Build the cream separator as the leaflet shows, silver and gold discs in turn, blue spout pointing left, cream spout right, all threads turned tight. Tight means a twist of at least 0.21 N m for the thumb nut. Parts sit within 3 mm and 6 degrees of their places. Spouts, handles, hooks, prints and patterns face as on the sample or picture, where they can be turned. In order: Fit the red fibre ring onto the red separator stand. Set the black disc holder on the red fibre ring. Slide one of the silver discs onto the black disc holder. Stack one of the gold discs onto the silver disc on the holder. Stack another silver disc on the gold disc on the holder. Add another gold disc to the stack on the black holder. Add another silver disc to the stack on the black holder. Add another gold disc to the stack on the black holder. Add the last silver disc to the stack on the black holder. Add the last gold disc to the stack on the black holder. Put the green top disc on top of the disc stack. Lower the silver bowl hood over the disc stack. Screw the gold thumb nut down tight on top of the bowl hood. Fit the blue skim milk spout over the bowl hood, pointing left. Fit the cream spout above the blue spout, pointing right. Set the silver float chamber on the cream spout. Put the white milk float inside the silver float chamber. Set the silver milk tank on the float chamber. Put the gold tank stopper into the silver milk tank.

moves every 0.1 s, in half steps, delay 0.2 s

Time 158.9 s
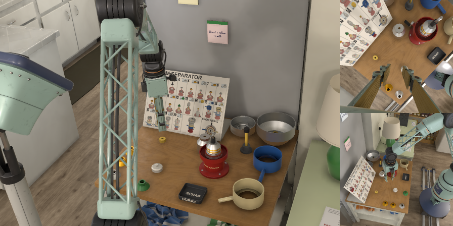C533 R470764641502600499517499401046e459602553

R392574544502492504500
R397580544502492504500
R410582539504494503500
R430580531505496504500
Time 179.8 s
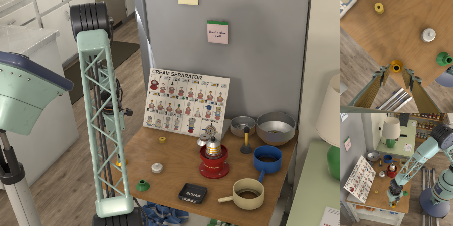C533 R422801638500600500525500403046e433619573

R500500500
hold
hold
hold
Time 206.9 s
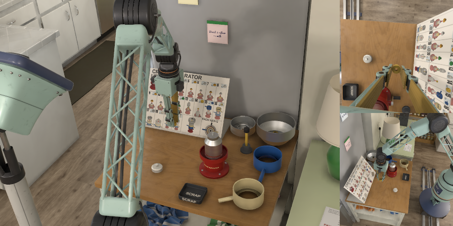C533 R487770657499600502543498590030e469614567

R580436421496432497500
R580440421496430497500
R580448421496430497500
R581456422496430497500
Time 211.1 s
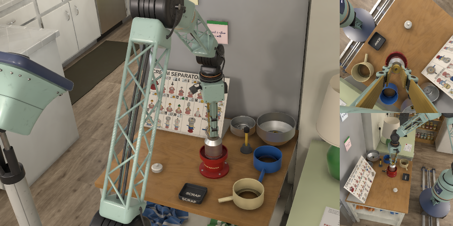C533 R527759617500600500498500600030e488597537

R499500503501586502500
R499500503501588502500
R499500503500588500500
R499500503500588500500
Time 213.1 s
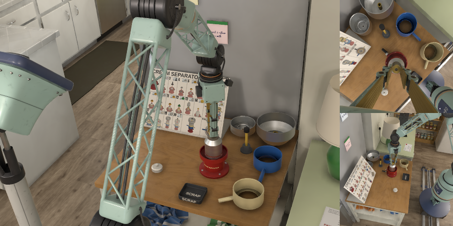C533 R527759617500600500506500400030e488597537

R501500502500588500500
R501500502500586500500
R501500502500586500500
R501500502500586500500
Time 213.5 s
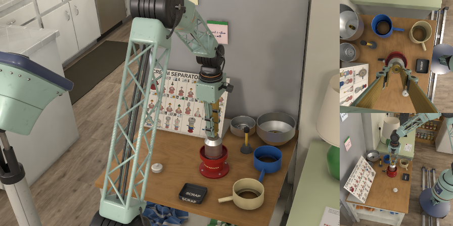C533 R527759617499600500446500416030e488597537

R501500502500586500500
R501500502500586500500
R500500500500586500500
R500500500500586500510
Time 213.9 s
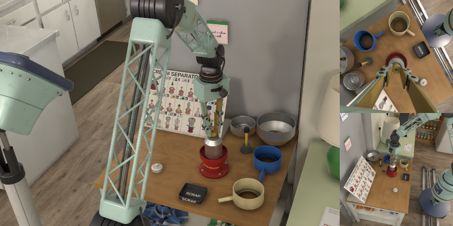C533 R527759617500600500408500462030e488597537

R500500500500566500500
R500500500500532500500
hold
hold
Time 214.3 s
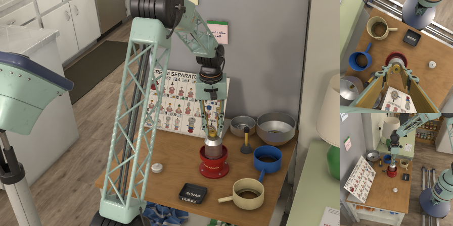C533 R527759617500600500401500513040e488597537

R500500500500478500500
R500500500500446500500
R500500500500420500500
R500500500500412500500
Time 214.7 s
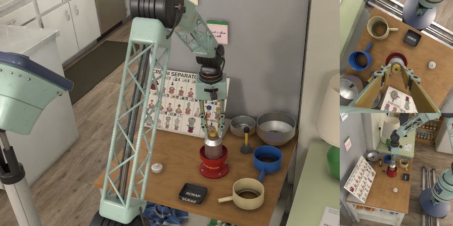C533 R527759617500600500400500504041e488597537

R500500500500414500500
R500500500500414500500
R500500500500414500500
R500500500500414500500
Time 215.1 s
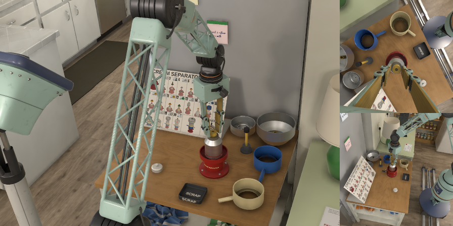C533 R527759617500600500416500446041e488597537

R500500500500414500500
R500500500500414500500
R500500500500414500500
R500500500500414500500
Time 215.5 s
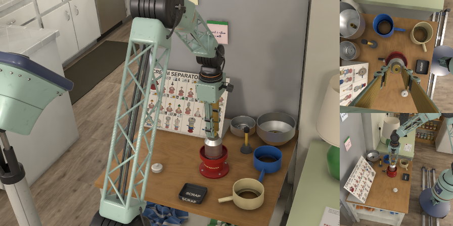C533 R527759617500600500463500407041e488597537

R500500500500414500500
R500500500500414500500
R500500500500414500500
R500500500500414500500
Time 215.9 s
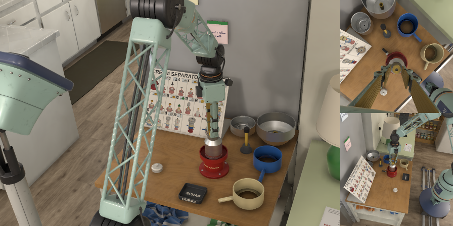C533 R527759617500600500524500403041e488597537

R500500500500414500500
R500500500500414500500
R500500500500414500500
R500500500500414500500
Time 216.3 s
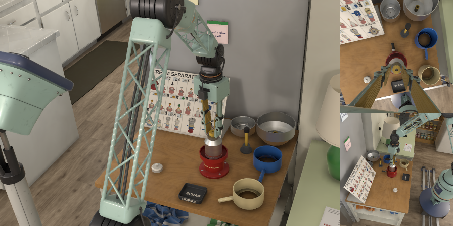C533 R527759617500600500576500435041e488597537

R500502500500414500500
R500502500500414500500
R500500500500414500500
R500498500500414500500
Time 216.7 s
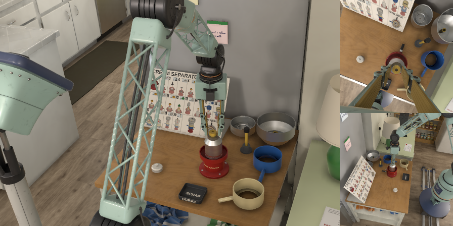C533 R527759617500600500600500491041e488597537

R500500500500414500500
R500500500500414500500
R500500500500414500500
R500500500500414500500
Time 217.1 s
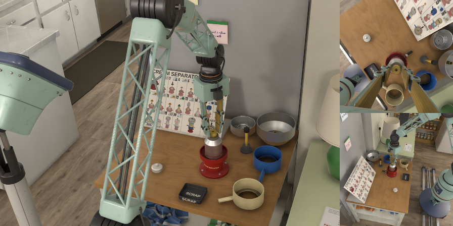C533 R527759617500600500582500557041e488597537

R500500500500414500500
R500500500500414500500
R500500500501414502500
R500500500501414502500
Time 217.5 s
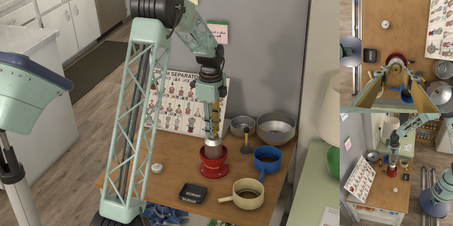C533 R527759617500600500541500591041e488597537

R500500500500414500500
R500500500502414499500
R500500500500414500500
R502500499500414500500
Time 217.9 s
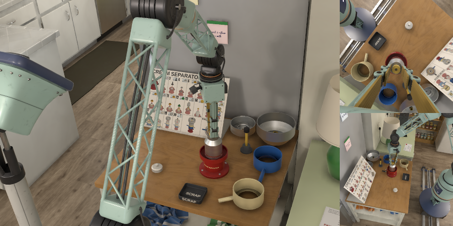C533 R527759617500600500473500596041e488597537

R500500500500424500500
R500500500500454500500
hold
hold
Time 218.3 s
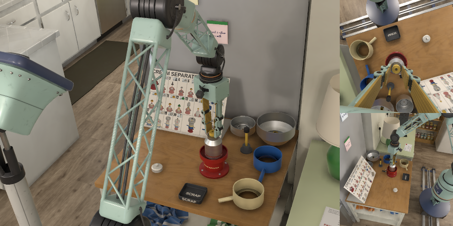C533 R527759617500600500431500572041e488597537

R500500500500502500486
hold
hold
hold
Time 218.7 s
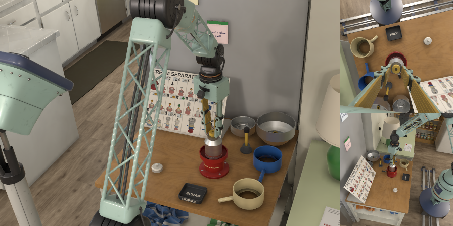C533 R527759617500600500429500571039e488597537

hold
R500500500500524500500
R500500500500558500494
R500500500500580500500
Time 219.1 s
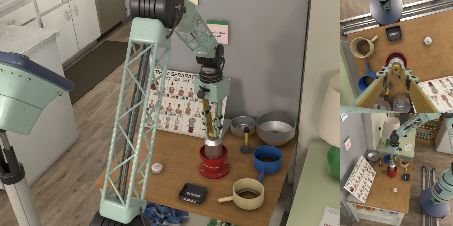C533 R527759617500600500430500571031e488597537

R498500501500586500500
R498500501500586500500
R498500501500586500500
R498500501500586500500
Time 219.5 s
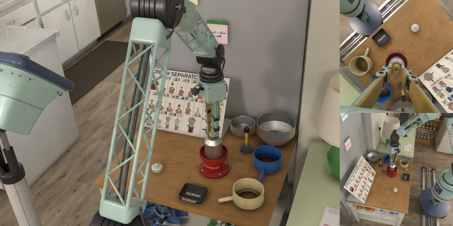C533 R527759617500600500479500598031e488597537

R499500503500588500500
R499500503500588500500
R499500503500586500500
R499500503500586500500
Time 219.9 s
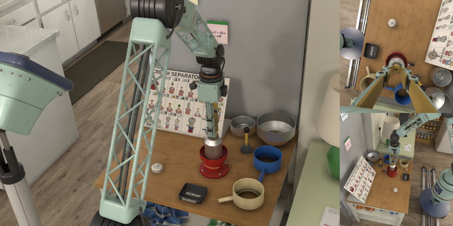C533 R527759617500600500540500592031e488597537

R499500503500586500500
R499500503503586501500
R499500503503586501500
R499500503502586499500
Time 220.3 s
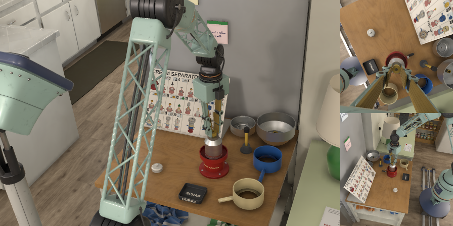C533 R527759617500600499585500552031e488597538

R500500504500586500500
R500500504500586500500
R499500503503586501500
R500500504502586499500
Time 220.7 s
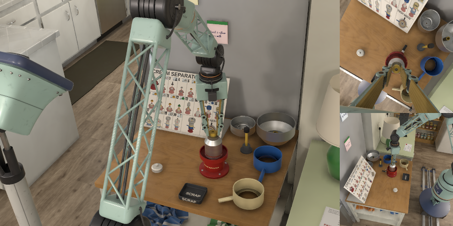C533 R527759617500600499600500493031e488597537

R502500504500586500500
R502500504500586500500
R502500504502586499500
R501500502502588499500
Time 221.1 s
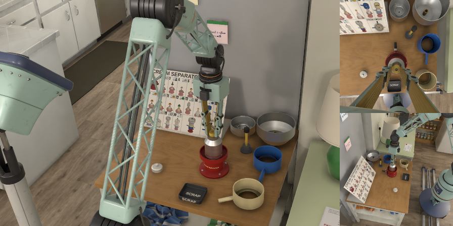C533 R527759617500600499577500436031e488597537

R501500502502586499500
R501500502500586500500
R501500502502586499500
R501500502500586500500
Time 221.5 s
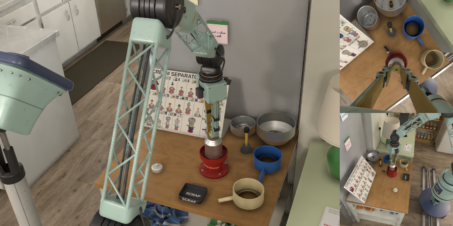C533 R527759617500600500526500403031e488597537

R501500502500586500500
R501500502500586500500
R501500502502586499500
R501500502502586499500
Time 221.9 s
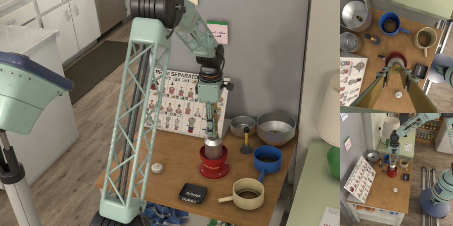C533 R527759617500600499465499406031e488597538

R501500502502588499500
R501500502502588499500
R501500502502586499500
R501500502500586500500
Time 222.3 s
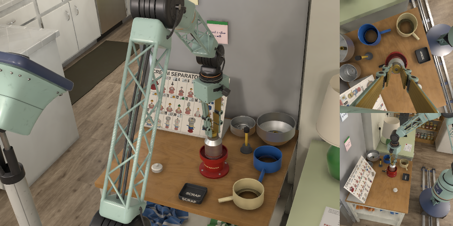C533 R527759617500600500417500445031e488597538

R500500500500586500500
R500500500502574499510
R500500500502542499500
hold
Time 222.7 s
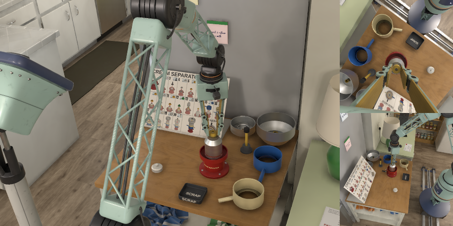C533 R527759617500600500400500508031e488597537

hold
R500500500500486500500
R500500500500454500500
R500500500500426500500
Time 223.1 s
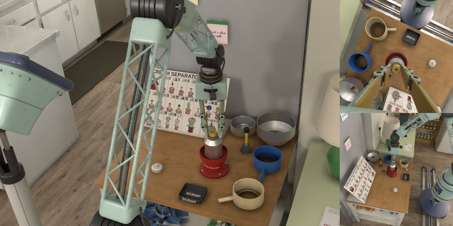C533 R527759617500600500401500513041e488597537

R500500500500414500500
R500500500500414500500
R500500500500414500500
R500500500500414500500
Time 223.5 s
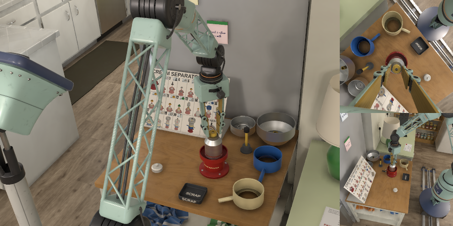C533 R527759617500600500407500463041e488597537

R500500500500414500500
R500500500500414500500
R500500500500414500500
R500500500500414500500
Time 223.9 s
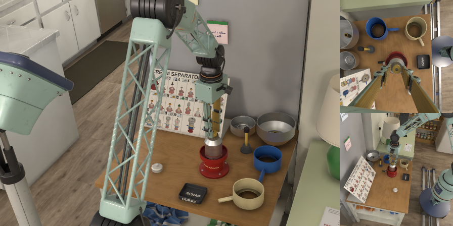C533 R527759617500600500445500416041e488597537

R500500500500414500500
R500500500500414500500
R500500500500414500500
R500500500500414500500
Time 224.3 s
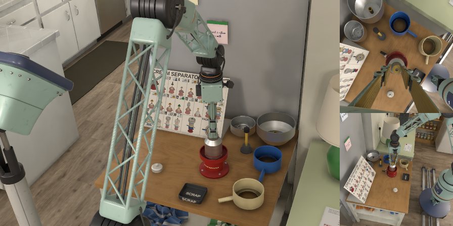C533 R527759617500600500504500400041e488597537

R500500500500414500500
R500500500500414500500
R500500500500414500500
R500500500500414500500
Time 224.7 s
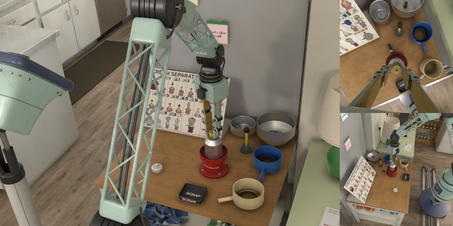C533 R527759617500600500561500421041e488597537

R500500500500414500500
R500500500500414500500
R500500500500414500500
R500500500500414500500
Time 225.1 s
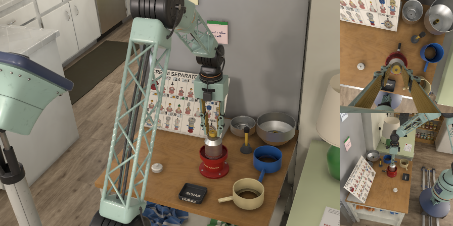C533 R527759617500600500596500471041e488597538

R500502500500414500500
R500500500500414500500
R500500500500414500500
R500500500500414500500
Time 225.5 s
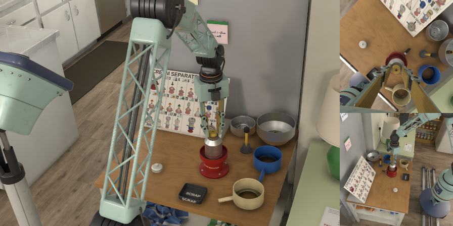C533 R527760617500600500595500532041e488597538

R500500500500414500500
R500500500500414500500
R500500500500414500500
R500500500500414500500
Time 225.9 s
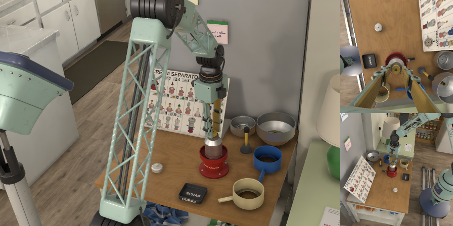C533 R527759617500600500558500581041e488597538

R500500500500414500500
R500500500501414502500
R500500500501414502500
R500500500500414500500
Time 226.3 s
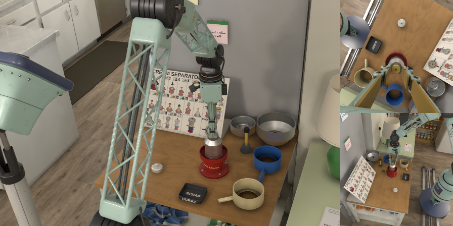C533 R527759617500600500500500600041e488597538

R500500500500414500500
R500500500500418500500
R502500499500444500500
hold
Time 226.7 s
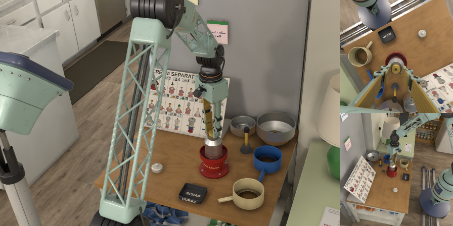C533 R527760617500600500442500582041e488597538

hold
hold
R500500500500500500485
hold
hold
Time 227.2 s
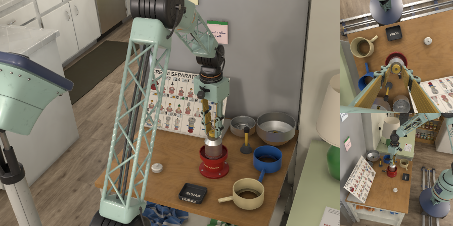C533 R527759617500600500429500571041e488597538

hold
hold
hold
R498500501500504500494
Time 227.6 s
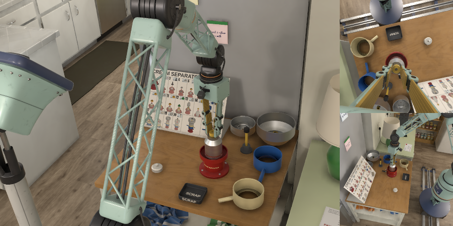C533 R527759617500600500429500570031e488597538

R498500501500532500500
R498500501500564500500
R500500500500582500500
R498500501500588500500
R498500501500588500500
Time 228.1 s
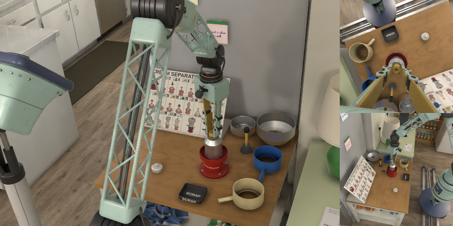C533 R527759617500600500446500584031e488597538

R498500501500588500500
R498500501500588500500
R498500501500588500500
R499500503500586500500
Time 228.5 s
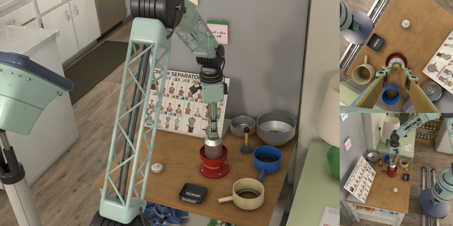C533 R527759617500600500504500600031e488597537

R499500503500586500500
R499500503501588502500
R499500503501588502500
R499500503500588500500
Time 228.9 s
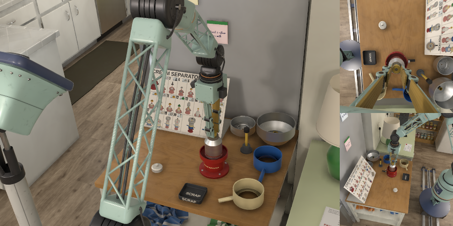C533 R527760617500600500561500579031e488597538

R499500503500588500500
R499500503500588500500
R499500503503586501500
R500500504502588499500
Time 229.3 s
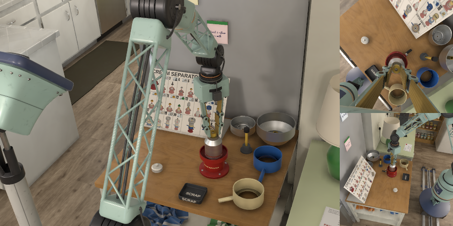C533 R527760617500600499596500528031e488597538

R500500504502588499500
R500500504500588500500
R502500504502588499500
R502500504502588499500
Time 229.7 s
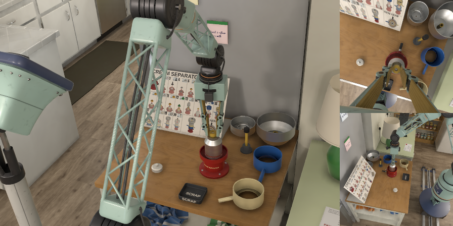C533 R527760617500600499595500467031e488597538

R502500504502586499500
R502500504500586500500
R502500504500588500500
R502500504502588499500
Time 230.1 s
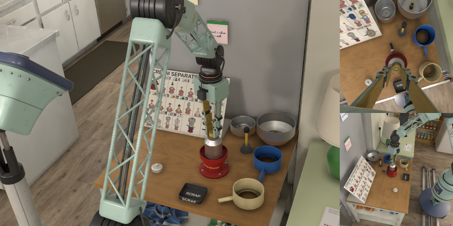C533 R527760617500600500558500419031e488597538

R501500502502588499500
R501500502500588500500
R501500502500588500500
R501500502500586500500
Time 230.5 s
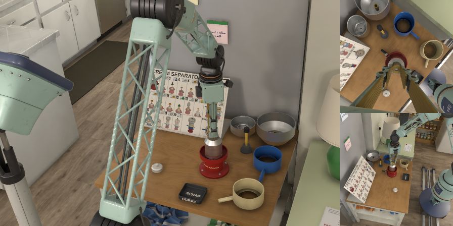C533 R527760617500600500500500400031e488597538

R501500502500586500500
R503500501500586500500
R501500502500588500500
R501500502500586500500
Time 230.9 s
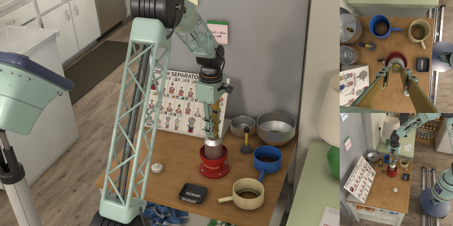C533 R527760617500600500442500419031e488597538

R500500500500586500500
R500500500500586500500
R500500500500586500500
R500500500500568500510
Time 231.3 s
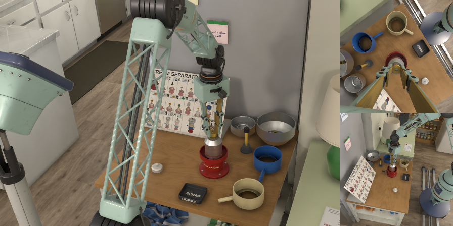C533 R527760617500600500405500468031e488597538

R500500500500536500500
hold
hold
hold
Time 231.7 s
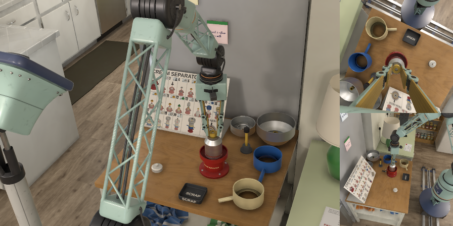C533 R527760617500600500401500514033e488597538

hold
R500500500500480500500
R500500500500448500500
R500500500500424500500
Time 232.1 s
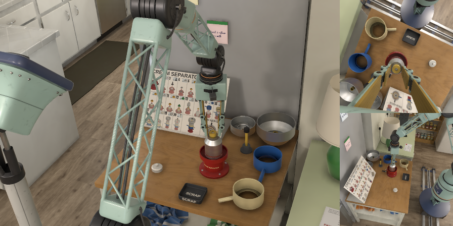C533 R527760617500600500401500513041e488597538

R500500500500414500500
R500500500500412500500
R500500500500414500500
R500500500500414500500
